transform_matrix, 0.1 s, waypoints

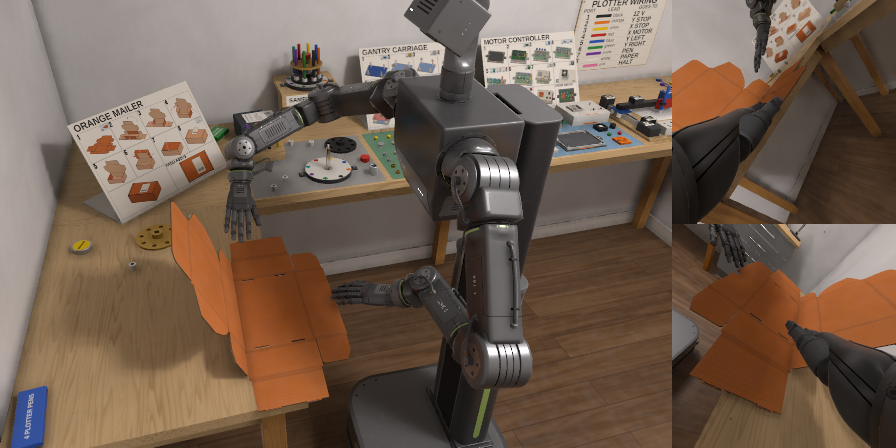R 479 -239 915, 1 3 -100, 16 99 3, 25, tips 47 87 62, 23 121 81, 3 129 85, -15 121 82, -34 105 70. L 229 49 827, 26 -18 -95, -78 54 -31, 25, tips 47 -87 63, 22 -120 81, 3 -129 85, -15 -122 82, -34 -103 71. Base. Camera 522 986 1769, -19 -80 -57, -98 22 1
right matrix: -0.988 0.156 0.009 0.479 0.156 0.987 0.031 -0.239 -0.004 0.032 -0.999 0.915; gripper: 0.025; thumb: 0.047 0.087 0.062; index: 0.023 0.121 0.081; middle: 0.003 0.129 0.085; ring: -0.015 0.121 0.082; little: -0.034 0.105 0.070
left matrix: -0.569 -0.781 0.258 0.229 -0.822 0.541 -0.176 0.049 -0.002 -0.312 -0.950 0.827; gripper: 0.025; thumb: 0.047 -0.087 0.063; index: 0.022 -0.120 0.081; middle: 0.003 -0.129 0.085; ring: -0.015 -0.122 0.082; little: -0.034 -0.103 0.071
base: 0.000 0.000 0.000

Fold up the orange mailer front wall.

right matrix: -0.979 0.205 0.001 0.481 0.205 0.979 0.020 -0.153 0.004 0.020 -1.000 0.914; gripper: 0.026; thumb: 0.046 0.088 0.063; index: 0.023 0.120 0.083; little: -0.034 0.104 0.071
left matrix: -0.608 -0.762 0.221 0.217 -0.794 0.585 -0.168 0.050 -0.001 -0.277 -0.961 0.781; gripper: 0.024; middle: 0.003 -0.129 0.086; ring: -0.015 -0.121 0.082
